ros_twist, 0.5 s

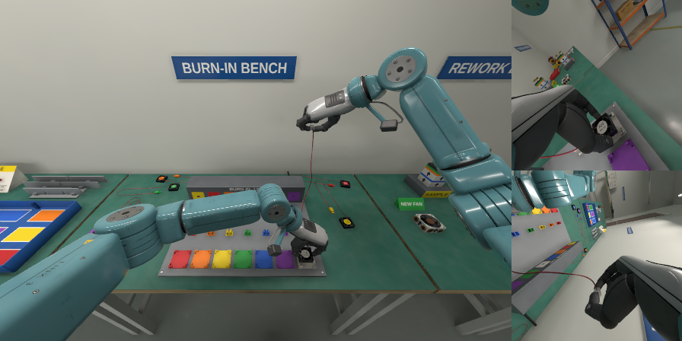R 642 -156 314, 58 5 -81, 1 100 7, 1, tips 18 34 106, 19 56 108, 6 45 63. L 425 -148 37, 0 -3 -100, 0 100 -3, 25, tips 15 -16 124, 15 -65 125, 7 -45 63. Base. Head 0 37. Camera 176 0 517, 80 0 -60, 0 -100 0

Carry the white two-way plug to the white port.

right_twist: {linear: {x: 0.000, y: 0.000, z: 0.000}, angular: {x: 0.00, y: 0.00, z: 0.00}}
right_gripper: {position: 0.000}
right_thumb: {thumb_x: 0.000, thumb_y: 0.000, thumb_z: 0.000}
right_index: {index_x: 0.000, index_y: 0.000, index_z: 0.000}
right_middle: {middle_x: 0.000, middle_y: 0.000, middle_z: 0.000}
left_twist: {linear: {x: -0.001, y: -0.010, z: -0.033}, angular: {x: 0.00, y: 0.00, z: 0.03}}
left_gripper: {position: 0.009}
left_thumb: {thumb_x: 0.000, thumb_y: 0.000, thumb_z: 0.000}
left_index: {index_x: 0.000, index_y: 0.000, index_z: 0.000}
left_middle: {middle_x: 0.000, middle_y: 0.000, middle_z: 0.000}
cmd_vel: {linear: {x: 0.000, y: 0.000}, angular: {z: 0.000}}
head: {pan: 0.00, tilt: 0.00}
